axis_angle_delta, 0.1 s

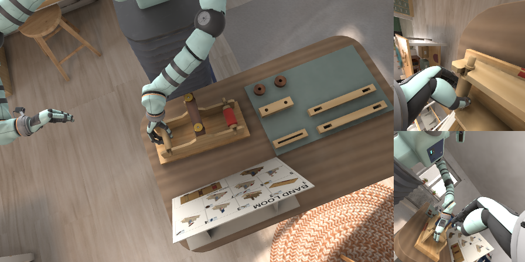R 381 -394 251, 5 71 -71, 5 70 71, 0, tips 9 37 101, 18 39 105, 3 43 106. L 491 -127 74, 56 36 -75, 0 90 44, 25, tips 12 -19 104, 18 -55 105, 3 -57 105. Base. Camera 851 -3 1117, -32 -1 -95, 29 95 -10

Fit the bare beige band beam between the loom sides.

right position: 0.0 0.0 0.0; rotation: -0.94 0.33 0.03 0.1; thumb: 0.1 0.0 0.0; index: 0.0 -0.1 0.0; middle: 0.1 -0.3 -0.1
left position: 0.0 0.0 0.0; rotation: 0.68 -0.64 0.36 0.4; gripper: 2.8; thumb: 0.0 0.2 0.0; index: 0.0 -0.3 0.0; middle: 0.0 -0.1 0.0
base: 0.0 0.0 0.0
